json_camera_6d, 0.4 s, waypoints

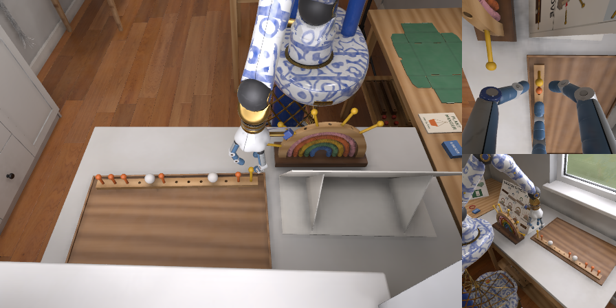R 58 19 861, 3 59 81, -50 71 -50, 38, tips 0 -27 146, 23 14 147, -23 14 146. Base. Camera 836, -4 -59 -81
{"arm": {"position": [0.058, 0.019, 0.861], "rotation": [0.865, 0.389, -0.316, -0.501, 0.706, -0.501], "gripper": 0.038, "thumb": [0.000, -0.027, 0.146], "index": [0.023, 0.014, 0.147], "middle": [-0.023, 0.014, 0.146]}, "base": [0.000, 0.000, 0.000]}

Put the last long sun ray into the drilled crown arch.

{"arm": {"position": [0.059, 0.028, 0.872], "rotation": [0.865, 0.379, -0.329, -0.500, 0.707, -0.501], "gripper": 0.038, "thumb": [0.000, -0.027, 0.146], "index": [0.023, 0.013, 0.146], "middle": [-0.023, 0.013, 0.146]}, "base": [0.000, 0.000, 0.000]}
